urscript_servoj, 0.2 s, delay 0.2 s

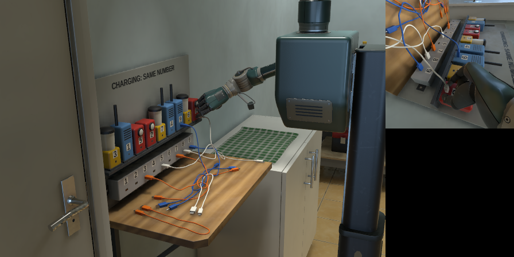R joints 53 82 -75 82 -23 35 29, 568 -433 181, 78 -8 -62, 10 99 0, 10, tips 15 30 124, 15 65 125, 7 43 70, -10 40 62, -22 40 57. Torso joints 824. Base. Camera -146 1043 625, 43 -85 -29, -90 -44 -3
servoj([0.9327, 1.4294, -1.3154, 1.4384, -0.4080, 0.6043, 0.5137])
rq_move(230)
set_thumb([0.015, 0.030, 0.124])
set_index([0.015, 0.065, 0.125])
set_middle([0.007, 0.043, 0.070])
set_ring([-0.010, 0.040, 0.062])
set_little([-0.022, 0.040, 0.057])
set_torso([0.824])
set_base([0.000, 0.000, 0.0000])

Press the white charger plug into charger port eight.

servoj([0.9338, 1.4360, -1.3152, 1.4480, -0.4101, 0.6024, 0.5183])
set_thumb([0.015, 0.030, 0.125])
set_index([0.016, 0.064, 0.125])
set_middle([0.007, 0.043, 0.074])
set_ring([-0.010, 0.040, 0.066])
set_little([-0.022, 0.040, 0.059])
